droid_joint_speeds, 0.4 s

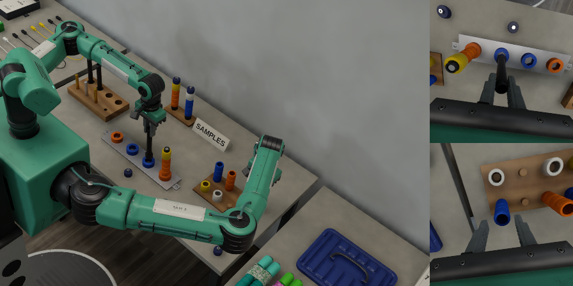R joints 89 61 -92 85 -90 87 -156, 630 -461 122, 0 0 -100, -1 100 0, 46. L joints 97 14 -92 102 97 -88 88, 499 -44 186, 0 0 -100, 0 100 0, 19. Torso joints 597. Base. Camera -439 -969 1477, 59 40 -71, 65 -75 12

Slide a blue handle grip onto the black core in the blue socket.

[-0.12, -0.02, -0.02, -0.03, -0.04, -0.13, 0.00, 0.59, -0.05, -0.01, -0.04, 0.00, -0.06, 0.04, -0.01, 0.88, 0.000, 0.000, 0.000, 0.000]
